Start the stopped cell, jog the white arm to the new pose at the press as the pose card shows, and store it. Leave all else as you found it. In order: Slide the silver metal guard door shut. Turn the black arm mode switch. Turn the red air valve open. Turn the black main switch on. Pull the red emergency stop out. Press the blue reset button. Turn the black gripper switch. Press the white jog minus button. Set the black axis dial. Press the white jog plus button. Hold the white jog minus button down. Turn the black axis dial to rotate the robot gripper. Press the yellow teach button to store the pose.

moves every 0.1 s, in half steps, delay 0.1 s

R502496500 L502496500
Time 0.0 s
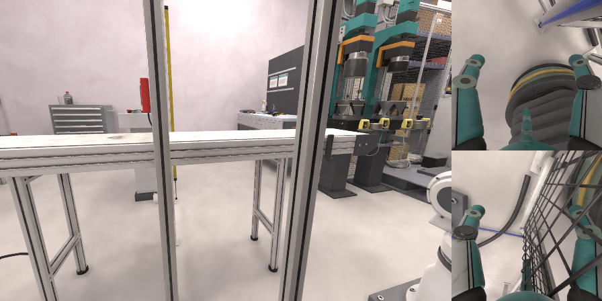C513 R901661291500600500514500401142t500418647i571541647m429541647e943549311 L888645211500600500486500599142t500582647i571459647m429459647e921541168

R502496508
R501492522
R503488555
R506482591
R509476621
R511474637
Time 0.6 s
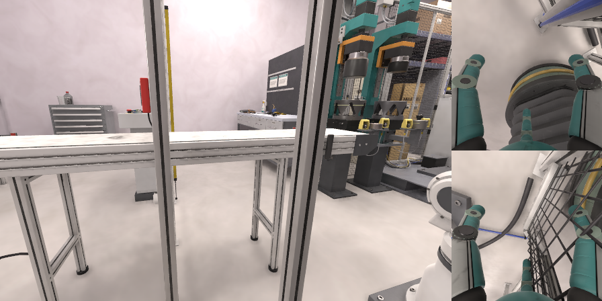C513 R901659300500600500514500401142t500418647i571541647m429541647e944546316 L888645211500600500486500599142t500582647i571459647m429459647e921541168

R510474625
R508478599
R504484565 L501498498
hold
hold
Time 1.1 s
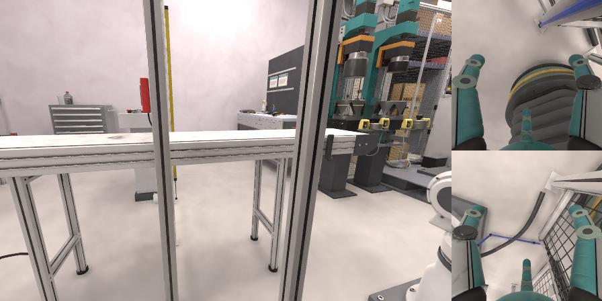C513 R903656320500600500514500401142t500418647i571541647m429541647e945540324 L888645211500600500486500599142t500582647i571459647m429459647e921541168

hold
hold
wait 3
R503494497
hold
hold
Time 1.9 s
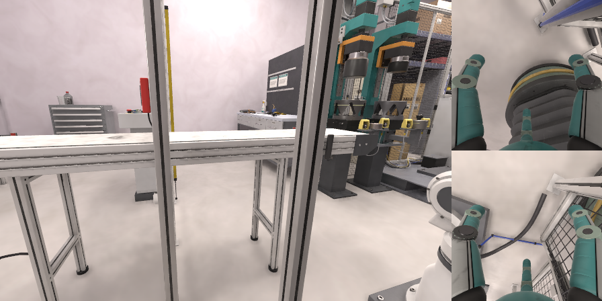C513 R903655321500600500514500401142t500418647i571541647m429541647e945540324 L888645211500600500486500599142t500582647i571459647m429459647e921541168

hold
hold
B496501495
B486503482
B472506464
B460510447
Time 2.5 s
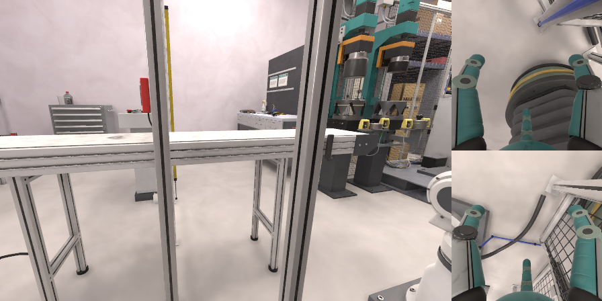C513 R909656323501600500511500401142t500418647i571541647m429541647e956540326 L890645214501600500489500599142t500582647i571459647m429459647e924541171

B450513436
B446515430
B446514430
B451513435
B459510446
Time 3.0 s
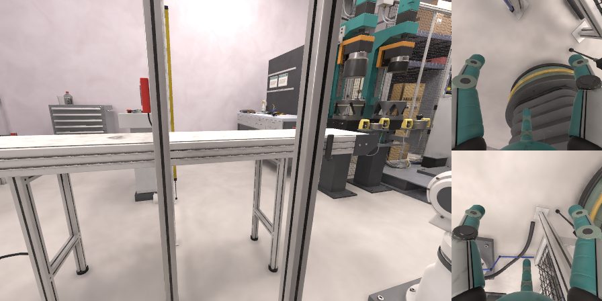C513 R961655332500600500489500401142t500418647i571541647m429541647e999540325 L919645230500600500511500599142t500582647i571459647m429459647e941541181

B471507461
B485504480
B495505492
B498510494
B496519488
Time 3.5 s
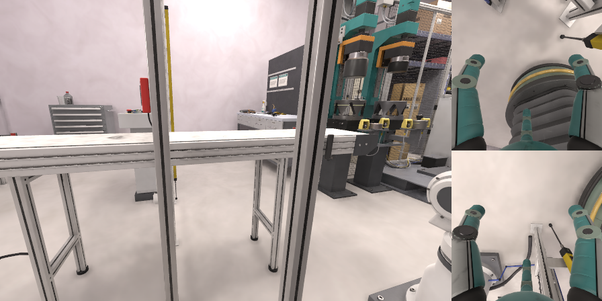C513 R983655332500600500479500402142t500418647i571541647m429541647e999540320 L931645234500600499521500598142t500582647i571459647m429459647e947541183

B493530482
B491539476
B489547471
B488554466
B487561462
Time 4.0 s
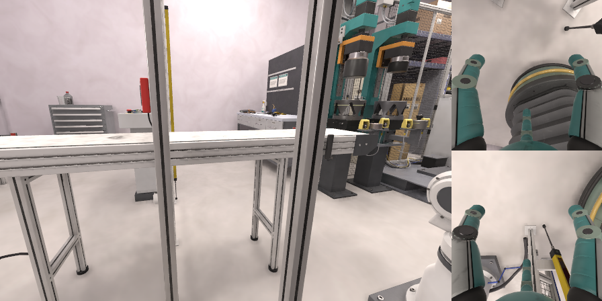C513 R993655316500600500472500404142t500418647i571541647m429541647e999540299 L933645223500600500528500596142t500582647i571459647m429459647e945541168

B486566459
B485570457
B485572455
B485574453
B485574453
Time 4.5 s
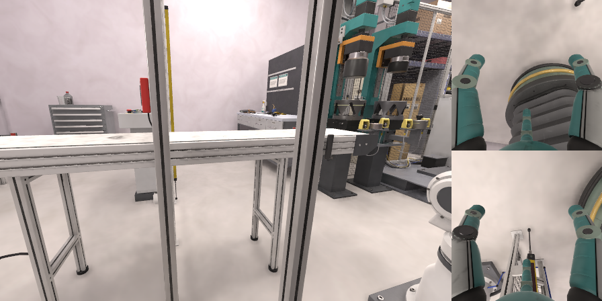C513 R999655285500600500458500409142t500418647i571541647m429541647e999540261 L936645201500600500542500591142t500582647i571459647m429459647e939541145

B484573454
B485571456
B486567458
B487562461
B488555465
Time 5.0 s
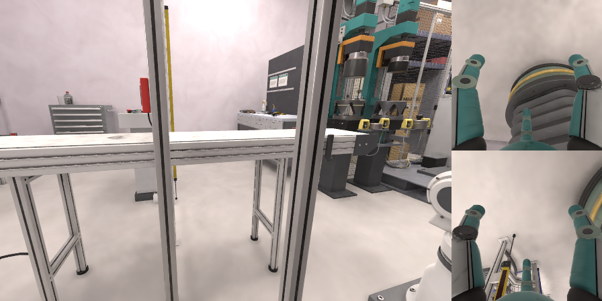C513 R999655250500600500444500417142t500418647i571541647m429541647e999540221 L935645178500600500556500583142t500582647i571459647m429459647e930541123

B489548470
B491540475
B492532480
B495523485
B497513492
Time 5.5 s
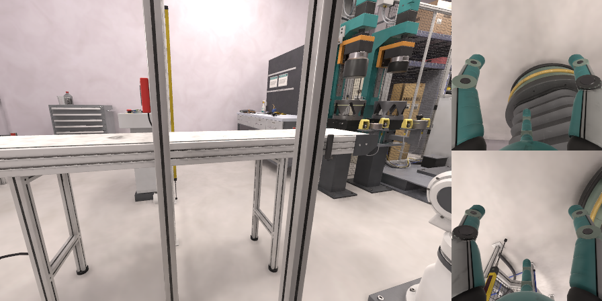C513 R999655228500600500437500422142t500418647i571541647m429541647e999540199 L933645165500600500563500578142t500582647i571459647m429459647e924541111

hold
hold
hold
hold
hold
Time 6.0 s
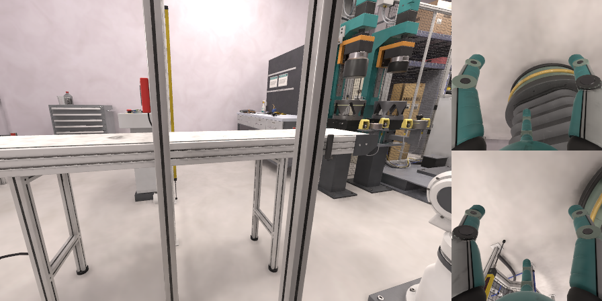C513 R999656226500600500436500423142t500418647i571541647m429541647e999540197 L933645164500600500564500577142t500582647i571459647m429459647e923541111

hold
hold
hold
R500494498 L501494498
R500488498e498494500 L501488498e502492501
R500478498e496482501 L500478498e502482501
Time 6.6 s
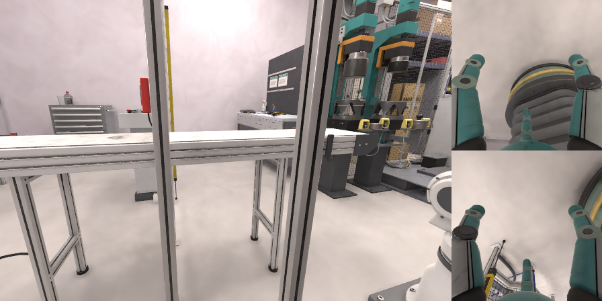C513 R999655226500600500436500423142t500418647i571541647m429541647e999540198 L933645164500600500564500577142t500582647i571459647m429459647e923540111

R500464500e496470499 L500466498e505468503
R500452500e496456499 L500452498e505454503
R500438498e500446500 L500440498e500444502
R501428498e505436503 L501428498e492436500
R501426498e505434503 L500426498e492436500
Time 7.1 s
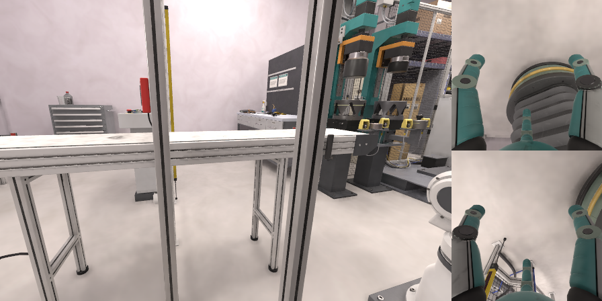C513 R999646226500600500436500423142t500418647i571541647m429541647e999531198 L932636164500600500564500577142t500582647i571459647m429459647e922532110

R502430500e501436504 L500430498e496438501
R500436498e498440500 L500436498e500440502
R500436498e498442500 L501438498e502440501
R500436498e498442500 L501436498e500440502
R500438498e496442501 L501438498e503440503
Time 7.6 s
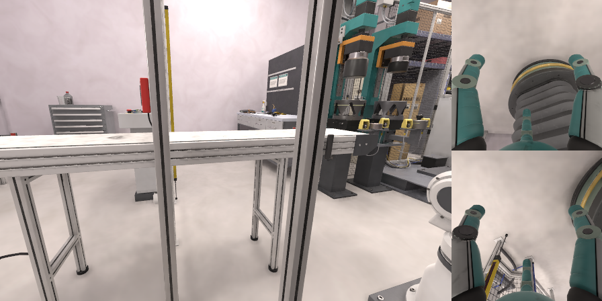C513 R999634226500600500436500423142t500418647i571541647m429541647e999519198 L933624164500600500564500577142t500582647i571459647m429459647e921521110

R500436498e496442501 L500436498e502440501
R500438498e494444499 L500440498e507442502
R500436498e496442499 L500436498e505440503
R501436498e496440499 L501436498e505438503
R501434498e496440501 L501434498e503436503
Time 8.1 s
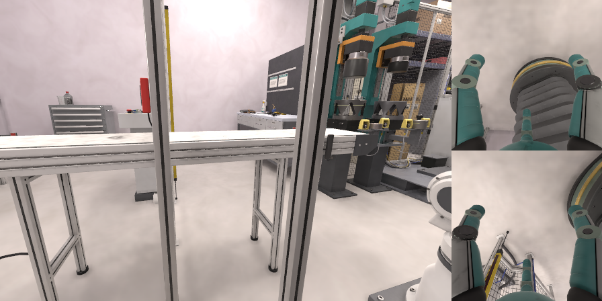C513 R999623226500600500436500423142t500418647i571541647m429541647e999508198 L932613164500600500564500577142t500582647i571459647m429459647e921509110

R501434498e496438501 L500434498e503438503
R500434498e496440501 L500436498e505438503
R500438498e496442499 L500438498e507440502
R500436498e496442499 L501438498e505440503
R500438498e496442499 L501438498e505440503
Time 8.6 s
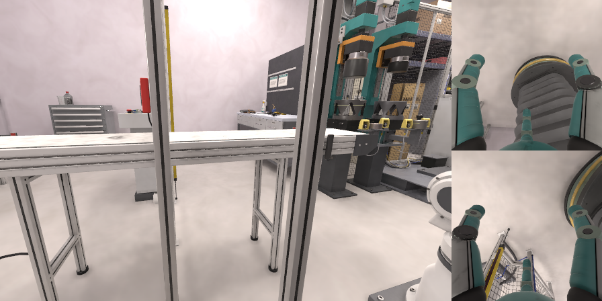C513 R999611226500600500436500423142t500418647i571541647m429541647e999496198 L932601164500600500564500577142t500582647i571459647m429459647e921498110

R500438498e494442499 L501438498e505440503
R501438498e496442499 L500436498e505440503
R500440498e494444499 L500440498e507440504
R500446498e489448497 L500446498e514444505
R500456498e484456494 L501458498e520450507
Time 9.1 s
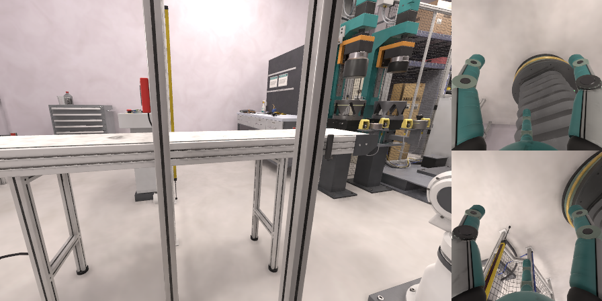C513 R999600226500600500436500423142t500418647i571541647m429541647e999485198 L932590164500600500564500577142t500582647i571459647m429459647e921487110

R500470498e486470495 L501470498e518466506
Le514480505
hold
hold
hold
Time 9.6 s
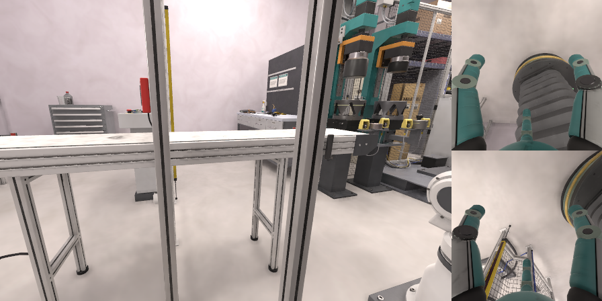C513 R999597226500600500436500423142t500418647i571541647m429541647e999482197 L933587164500600500564500577142t500582647i571459647m429459647e923482111

hold
R501494498 L501496498
L505496497501500498500
L514496497502500493500
L526498496503500487500
L534498496503498481500
L545498497504498476500
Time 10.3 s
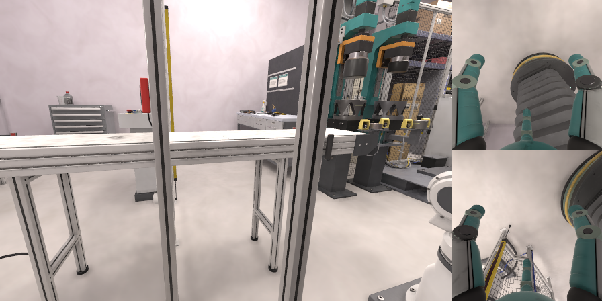C513 R999597226500600500436500423142t500418647i571541647m429541647e999482197 L936587164505600501564496577142t500582647i571459647m429459647e923483110

L553496497505496472500
L562492501508496467500e501508489
L567488504511494462500e499508486
L572484509514492457500e498510484
L574478515518490454500e499514480
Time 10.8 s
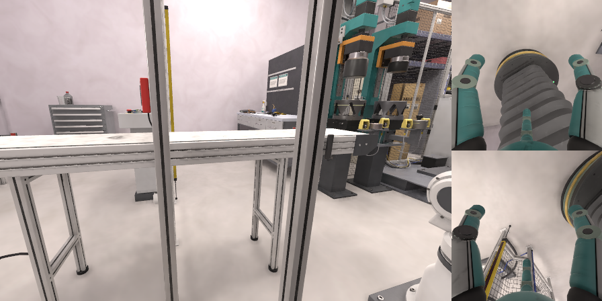C513 R999597226500600500436500423142t500418647i571541647m429541647e999482197 L947586165526596506559479578142t500582647i571459647m429459647e923485107

L572472524521488453500e501516477
L569464530525484453500e500516473
L563456538529480452500e499518471
L552448545532476453500e500518467
L537442551536470454500e500518465
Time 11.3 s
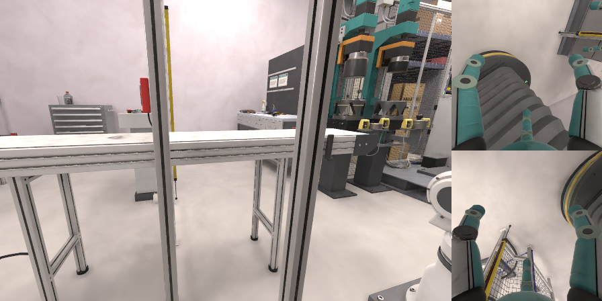C513 R999597226500600500436500423142t500418647i571541647m429541647e999482197 L961580171552582524540451578142t500582647i571459647m429459647e922488102

L524436554537464456500e501520463
L505432561539458459500e501518461
L487430563538452462500e502520458
L465426568536446464500e502520458
L445422569535438465500e504522456
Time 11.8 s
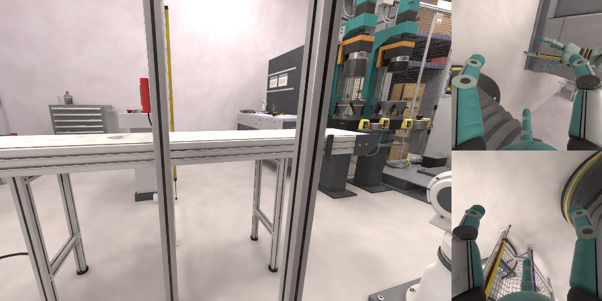C513 R999597226500600500436500423142t500418647i571541647m429541647e999482197 L963567184560557557504427569142t500582647i571459647m429459647e922491094

L423416571533428465500e507522455
L404410569528420462500e509522452
L380404565523412459500e513522452
L361398555517406453500e517522451
L341394539511402444500e520524448
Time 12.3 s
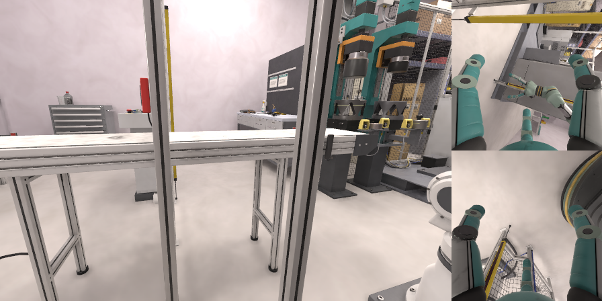C513 R999597226500600500436500423142t500418647i571541647m429541647e999482197 L944550198533532589455422544142t500582647i571459647m429459647e923495085

L326392520508398434500
L316394496506398424500e526524446
L311398468507402418500e528522446
L317408442506408414500
L330418420506418414500
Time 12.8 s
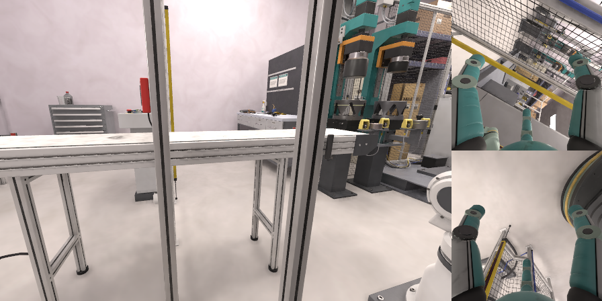C513 R999597226500600500436500423142t500418647i571541647m429541647e999482197 L909531199484525595411455497142t500582647i571459647m429459647e926499074

L348428403506426416500e532518447
L368434392509436421500e533516449
L389440385509444428500e533516451
L409444382510454434500e529512452
L428446382510462440500e526508454
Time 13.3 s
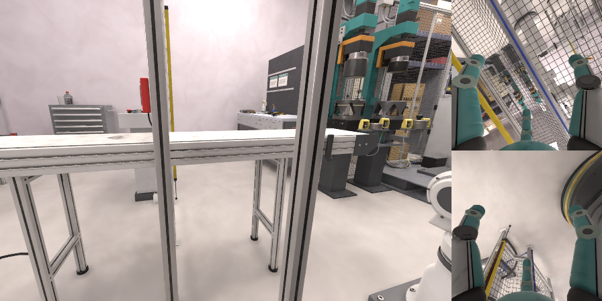C513 R999597226500600500436500423142t500418647i571541647m429541647e999482197 L883519180461536585410504457142t500582647i571459647m429459647e931502064

L443448386509470446500e522506457
L457450393509476454500e521504460
L470452402507480461500e518504465
L478456411506484468500e515504468
L486460419506488474500e514502472
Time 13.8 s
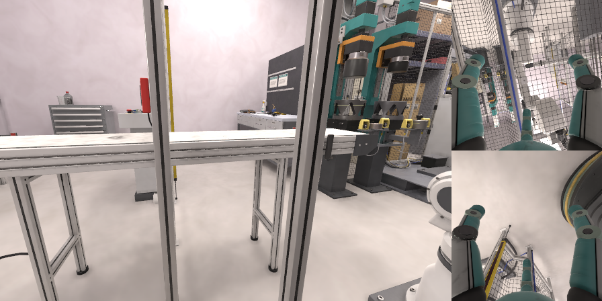C513 R999597226500600500436500423142t500418647i571541647m429541647e999482197 L874511160460544580424533444142t500582647i571459647m429459647e935503056

L491464430505492478500e510502475
L496468441504494483500e509500479
L498472451503496487500e506500484
L499480463e505500486
L500486475502498493500
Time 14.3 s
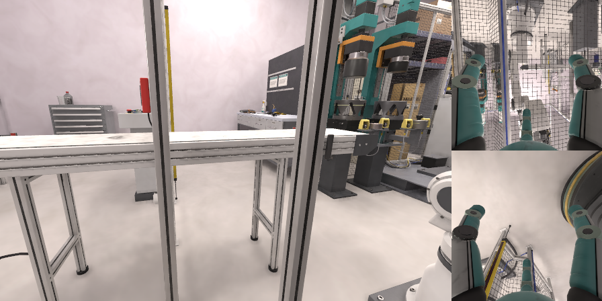C513 R999597226500600500436500423142t500418647i571541647m429541647e999482197 L873505149462547580431543442142t500582647i571459647m429459647e937503051

L501490485
hold
L501496496500500500500
hold
hold
hold
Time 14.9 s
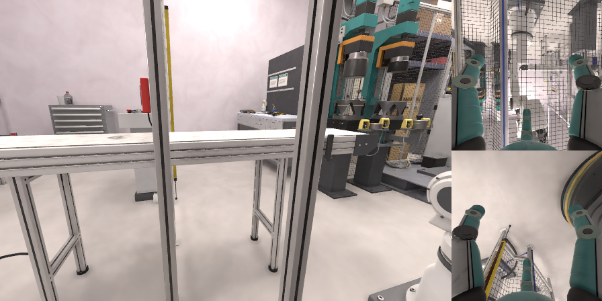C513 R999597226500600500436500423142t500418647i571541647m429541647e999482197 L873504147462547580432544442142t500582647i571459647m429459647e937503050

hold
L501496496
hold
hold
L499496496
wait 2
R488486495501502504500t500507500i494496500m506496500
R473470492504504507500t500512500i490494500m510494500
R443442487508508517500t500511500i490494500m510494500
R417416481512512524500t500509499i491495499m509495499
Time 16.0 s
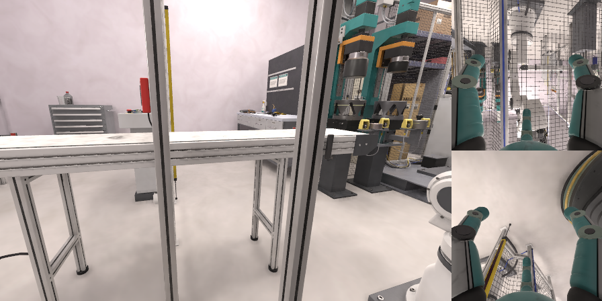C513 R999594226497600501435499424126t500429647i562535647m438535647e999480198 L873504147462547580432544442142t500582647i571459647m429459647e937503050

R391392475514516534500t500506500i491495500m509495500
R375378471517518537500t500505500i490495500m510495500
R365368470518518541500t500506500i490494500m510494500
R363366470518518541500t500507500i490494500m510494500e532498478
R361364470519518543500t500508500i490494500m510494500
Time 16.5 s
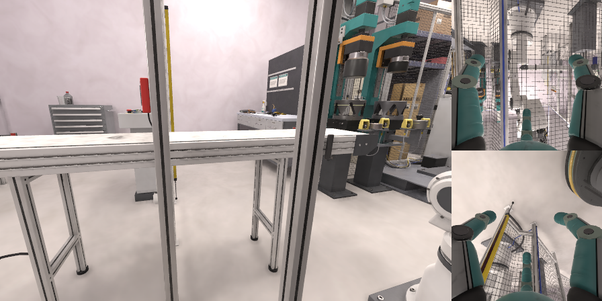C513 R997573221476596513428492431099t500438647i548528647m452528647e999475198 L873504147462547580432544442142t500582647i571459647m429459647e937503050

R361364470519520543500t500508500i490494500m510494500
R361364470519520543500t500508500i490494500m510494500
R359364471519520543500t500508500i490494500m510494500
R361366470519520543500t500509500i489494500m511494500
R359366471521520542500t500510500i489494500m511494500
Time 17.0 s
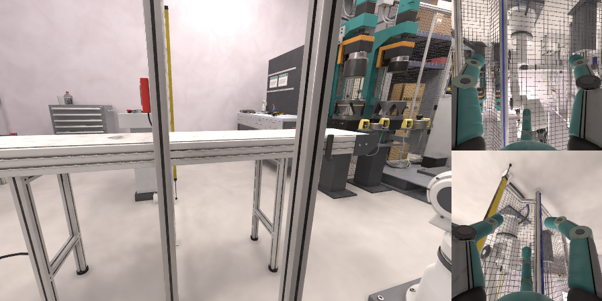C513 R970547217454584529424479438069t500451647i534519647m466519647e999482190 L873504147462547580432544442142t500582647i571459647m429459647e937503050

R361366470521520542500t500512500i489494500m511494500
R361366470521520542500t500512500i489494500m511494500
R361366470519520543500t500512500i489494500m511494500
R361366470519520543500t500512500i489493500m511493500
R367372471518518541500t500512500i495497500m505497500
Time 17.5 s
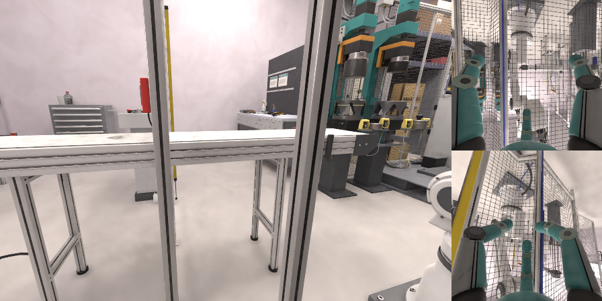C513 R943522212438565545424466445033t500469647i518511647m482511647e999495179 L873504147462547580432544442142t500582647i571459647m429459647e937503050

R378382472517518537500t500513500i494497500m506497500 L501498498
R402404479513514530500t500513500
R428430485512510522500t500503499i494496498m506496498
R458458490507506513500t500511494i483490490m517490490
Rt500503499i496497498m504497498
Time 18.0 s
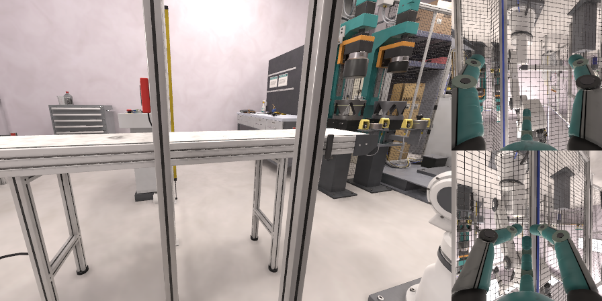C513 R925505209432548556426457448009t500483645i509505645m491505645e999502169 L873504147462547580432544442142t500582647i571459647m429459647e937503050

Rt500511496i490494494m510494494
Rt500513494i485493489m515493489
Rt500498502i505504503m495504503
hold
Ri507505504m493505504
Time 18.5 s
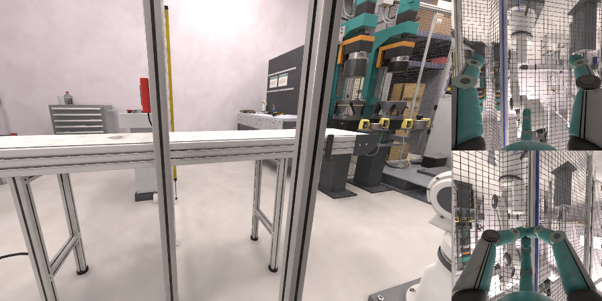C513 R924504208432547557426456448005t500488645i508504645m492504645e999502169 L873504147462547580432544442142t500582647i571459647m429459647e937503050

Ri504503502m496503502
hold
R504498501
hold
hold
hold
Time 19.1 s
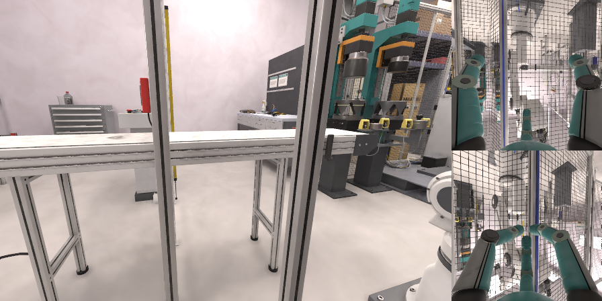C513 R924504209432547557426456448012t500486646i512507647m488507647e999502169 L873504147462547580432544442142t500582647i571459647m429459647e937503050

hold
B501500501
B504501503
B509503507
B515505511
B520507516
B525509520
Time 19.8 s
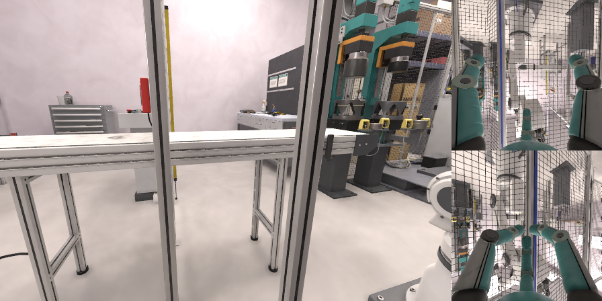C513 R918504209431547555428456446012t500486646i512507647m488507647e999502172 L868504146460547579433544440142t500582647i571459647m429459647e933503051

B529511523
B534513527
B538514530
B543516534
B546517537
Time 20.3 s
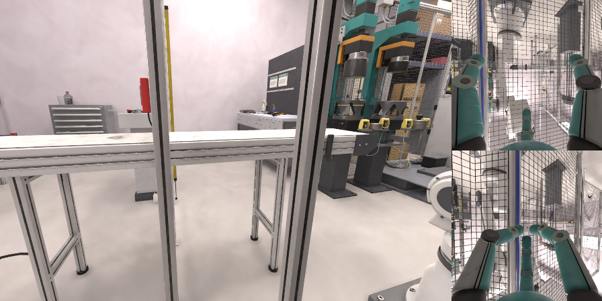C513 R895504207427547549432456441012t500486646i512507647m488507647e999502178 L850504140454547575438544435142t500582647i571459647m429459647e923503050

R500498498 B550519540
B553520542
B557522545
B559523547
B561523549
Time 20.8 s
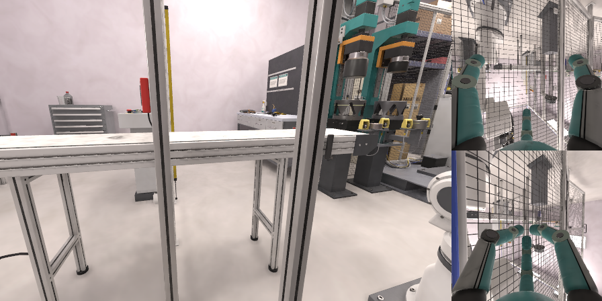C513 R850504198420547537442456431012t500486646i512507647m488507647e957502186 L816504125443547567449544426142t500582647i571459647m429459647e900503047

B563524550
B565525552
B566526552
B567526553
B567526554
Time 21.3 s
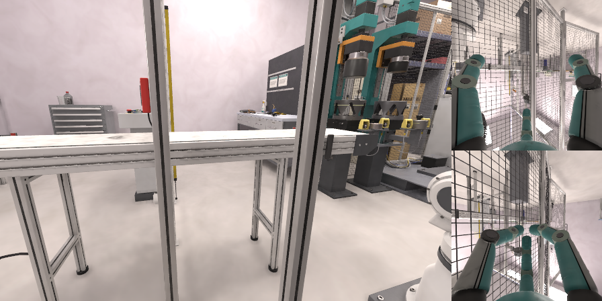C513 R801504179415547523455456422012t500486646i512507647m488507647e908502187 L780504102432547556463544418142t500582647i571459647m429459647e877503040

B567526554
B566526553
B566526552
B565526552
B564525551
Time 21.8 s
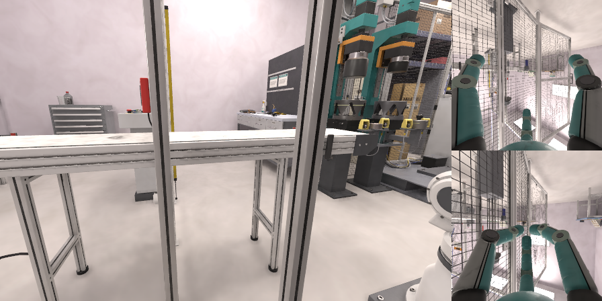C513 R754504151412547507470456415012t500486646i512507647m488507647e858502178 L749504071423547543478544413142t500582647i571459647m429459647e855503028

B561524549
B559522547
B556521544
B553520542
B550519540
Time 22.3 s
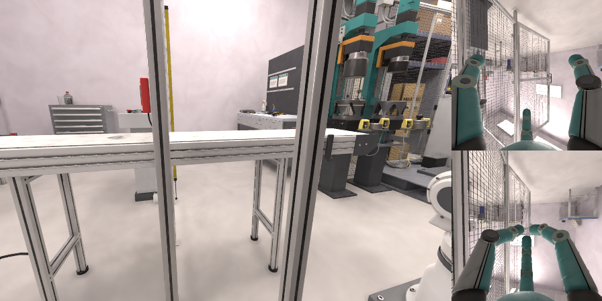C513 R718504119412547492485456411012t500486646i512507647m488507647e817502163 L725504039417547530493544410142t500582647i571459647m429459647e838503014

B547517537
B543516534
B538514530
B534513527
B529511523
